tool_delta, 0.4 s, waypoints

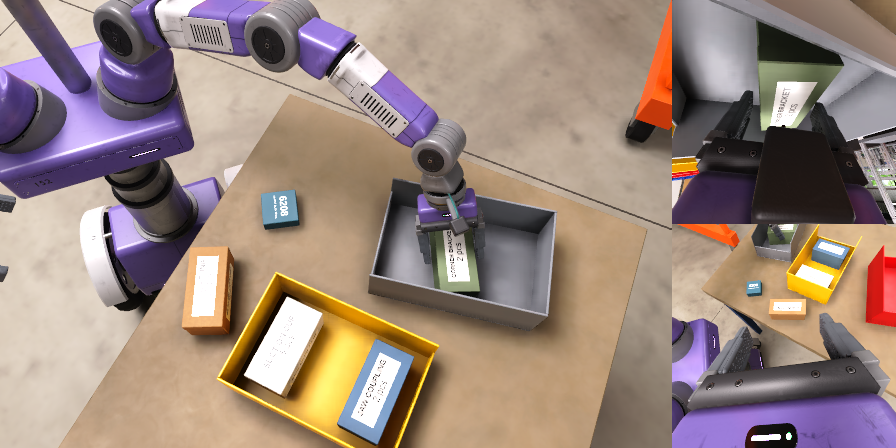R -457 611 279, 75 65 12, 20 -5 -98, 94. L 187 883 363, 21 88 -42, 97 -23 1, 84. Camera 946, -3 90 43, 100 3 0

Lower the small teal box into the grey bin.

R500500500 L479511451
